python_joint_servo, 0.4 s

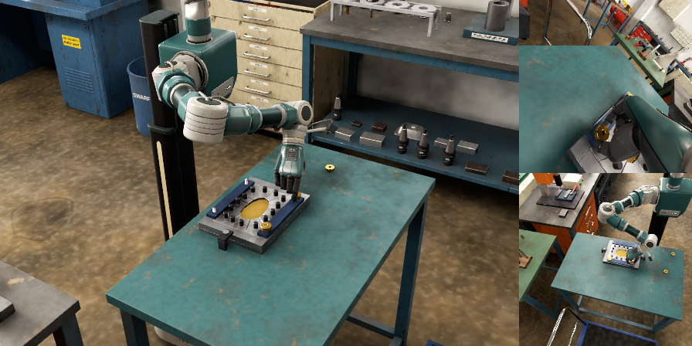R joints 100 43 -112 119 -110 104 -33, 465 -190 59, -1 1 -100, 31 -95 -1, 10, tips 14 29 124, 15 65 125, 7 44 68, -10 40 60, -21 39 55. Torso joints 650. Base. Camera 1051 -1425 993, -42 74 -53, 88 48 -3
arm.servo_j([1.752, 0.753, -1.962, 2.082, -1.924, 1.818, -0.570])
arm.gripper.move(0.010)
arm.move_thumb(0.014, 0.029, 0.124)
arm.move_index(0.015, 0.065, 0.125)
arm.move_middle(0.007, 0.044, 0.068)
arm.move_ring(-0.010, 0.040, 0.060)
arm.move_little(-0.021, 0.039, 0.055)
torso.move(0.650)
base.move(0.000, 0.000, 0.000)

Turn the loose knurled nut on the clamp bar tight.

arm.servo_j([1.775, 0.612, -2.017, 1.703, -1.352, 1.871, 0.135])
arm.gripper.move(0.000)
arm.move_thumb(0.017, 0.047, 0.119)
arm.move_index(0.018, 0.049, 0.120)
arm.move_middle(0.007, 0.045, 0.064)
arm.move_ring(-0.010, 0.041, 0.057)
arm.move_little(-0.021, 0.040, 0.051)
torso.move(0.651)
